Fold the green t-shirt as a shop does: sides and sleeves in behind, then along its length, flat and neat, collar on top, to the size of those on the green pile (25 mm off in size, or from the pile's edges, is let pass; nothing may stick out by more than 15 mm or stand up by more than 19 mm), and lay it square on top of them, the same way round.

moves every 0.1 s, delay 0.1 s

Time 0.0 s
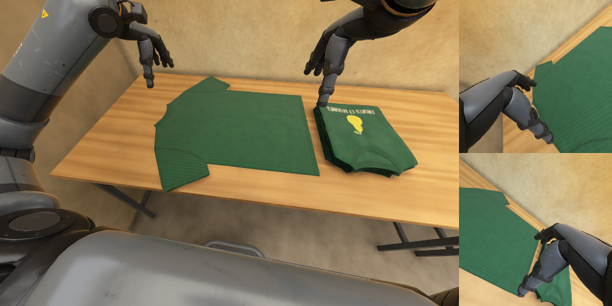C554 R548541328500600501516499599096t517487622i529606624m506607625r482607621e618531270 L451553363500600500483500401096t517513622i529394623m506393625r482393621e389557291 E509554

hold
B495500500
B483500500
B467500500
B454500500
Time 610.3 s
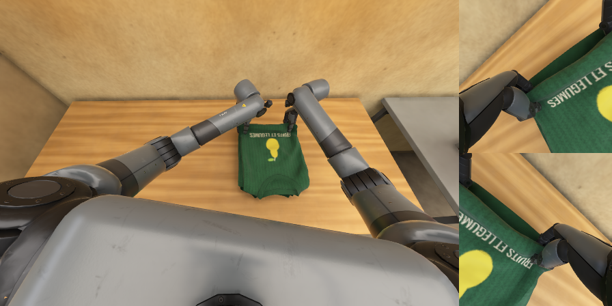C562 R573647363501587451497549587002t514545623i525562625m506565624r486557619e589595276 L521647361501587451503451413002t517457621i525439625m506439626r487446622e452596303 E509562

R500501505 L500501505
R500501504 L499501504499500500500
hold
hold
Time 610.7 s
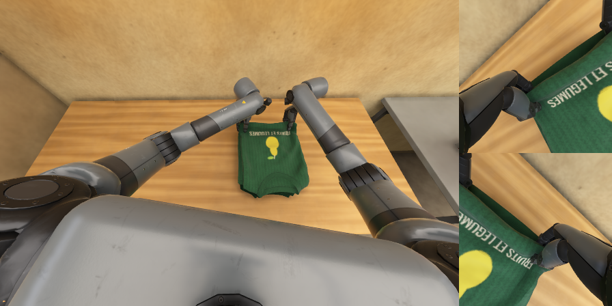C562 R573647365501587451497549587002t514545623i525562625m506565624r486557619e588594279 L521647363501586450503450414002t517457621i525439625m506439626r487446622e452594305 E509562

hold
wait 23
R500501501499500500500 L500501501501499499500
R500502502
R500502503499499499500 L500501501
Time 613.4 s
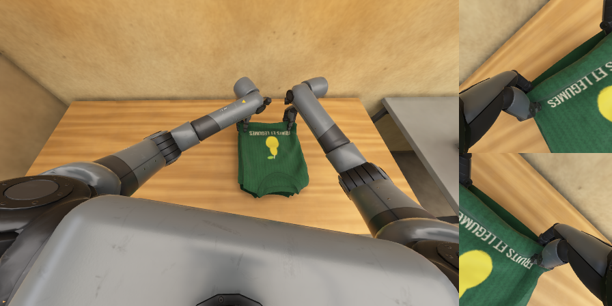C562 R573647365501587450497550587002t514545623i525562625m506565624r486557619e587593279 L521647363502587450503450413002t517457621i525439625m506439626r487446622e452594305 E509562

R500502503 L501502502
R501502503500499500500 L501502502500499500500
R501502503 L501502502
R500502504 L501502502
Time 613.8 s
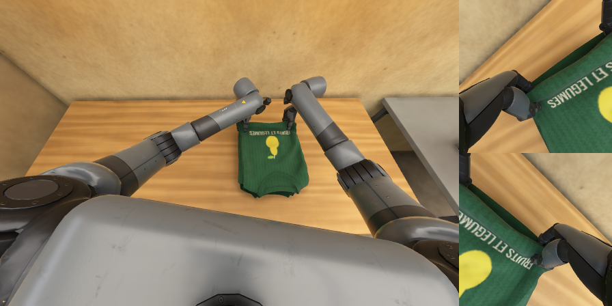C562 R574648366502586449497551586002t514545623i525562625m506565624r486557619e587592281 L521648364503587450503450413002t517457621i525439625m506439626r487446622e452594305 E509562

R500503504500499500500 L501502502
L500502502500499500500
R500502502
L500502501
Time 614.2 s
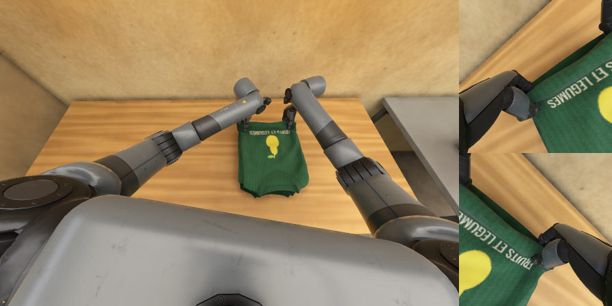C562 R574648367503586449496551586002t514545623i525562625m506565624r486557619e586592282 L521648365503587450504450413002t517457621i525439625m506439626r487446622e453594305 E509562

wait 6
R500501501
hold
hold
hold
Rt508535480i498479491m500489496r500499500 L500501501t505470483i498525489m500514493r500501499
Rt505517491i499489496m500495498r500505501 L500500501t502486493i499513494m500505496r499493500
R500501502t503489499i500504499m500504500r499511501 L500500502t500510501i500496499m500493499r499486500
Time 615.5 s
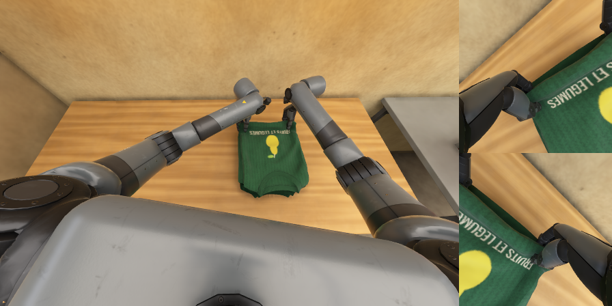C562 R573648367503586449496551586002t514545623i525562625m506565624r486557620e586592282 L521648365503587450504450413002t517457621i525439625m506439626r487446622e453594305 E509562

R500501503t502476500i501511500m500509500r499514501 L500500502t499522502i501488499m500487499r498482500
Rt502474500i501513500m500509500r499512501 L500499502t500525503i501486500m500488500r499487499
R499498502t501480500 L500498502t500518501m500492500r499492499
Rt500493500i500502500m500501500r500503500 L500498502500500501500t500506500i500496500m500497500
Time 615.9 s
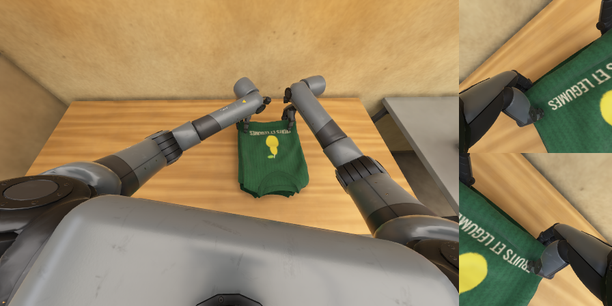C562 R573648368503586449496551586031t517525623i526572624m506573624r485571621e585591282 L521648365503587450505450413031t517476623i526429624m506428625r485429621e453594305 E509562

R500498502t500500501 L500499502t500499500r500499500
R501499503 L500499503t500498500m500501500
R500499503501500500500 L500498503i500501500
R499499503 L500498503
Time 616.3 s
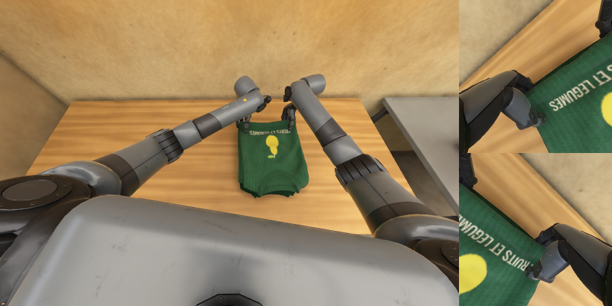C562 R573648369503586449495551586039t517518624i526574624m506574624r485574621e585590284 L521648366502587450505450414040t517481624i526425624m506425625r485426621e454593306 E509562

R500499503 L499498503
R500498503 L499498503
R500498503 L500499503
R500499504501500501500 L500499504501500500500
